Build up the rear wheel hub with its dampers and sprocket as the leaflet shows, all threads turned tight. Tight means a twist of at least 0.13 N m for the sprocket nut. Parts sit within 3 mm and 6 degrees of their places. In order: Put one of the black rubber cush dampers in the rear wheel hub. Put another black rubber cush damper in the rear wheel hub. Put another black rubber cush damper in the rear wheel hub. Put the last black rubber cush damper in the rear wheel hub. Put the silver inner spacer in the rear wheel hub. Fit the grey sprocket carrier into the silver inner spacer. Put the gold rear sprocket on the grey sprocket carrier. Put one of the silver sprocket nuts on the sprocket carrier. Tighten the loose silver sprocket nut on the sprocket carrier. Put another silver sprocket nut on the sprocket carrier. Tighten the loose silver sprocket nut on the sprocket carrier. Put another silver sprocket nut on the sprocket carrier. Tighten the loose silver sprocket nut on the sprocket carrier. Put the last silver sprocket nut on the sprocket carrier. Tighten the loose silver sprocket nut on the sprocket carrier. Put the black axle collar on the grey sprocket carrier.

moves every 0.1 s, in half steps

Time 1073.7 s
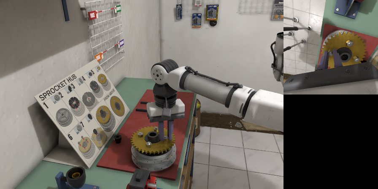C525 R515616408500600499400499493016e588570355

R500500500500622500500e500500500
R500500500500622500500
R500500500500622500500e500498500
R500500500499622499500
R500500500499622499500e500502500
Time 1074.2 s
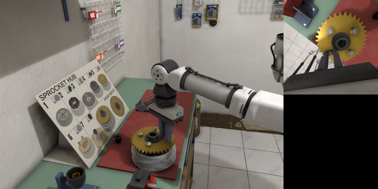C525 R515616407499600499448501585016e588571355

R500500500499622499500
R500500500500622500500e500496500
R500500500500614500510
R500500500500574500508
R500500500500530500500
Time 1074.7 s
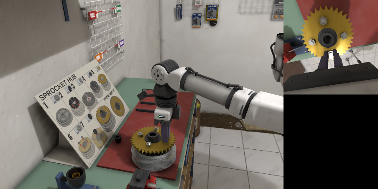C525 R515616407499600499532501595016e588571355

hold
hold
hold
hold
hold
R500500500501452499500
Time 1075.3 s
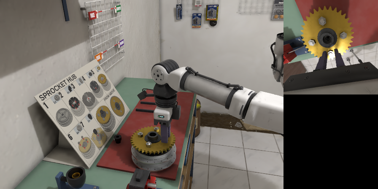C525 R515616407499600499530501595024e588571355

R500500500501402499500e500498500
R501500501499380499500
R500500500499380499500e501494499
R500502500500380500500
R499500499500378500500e500496500
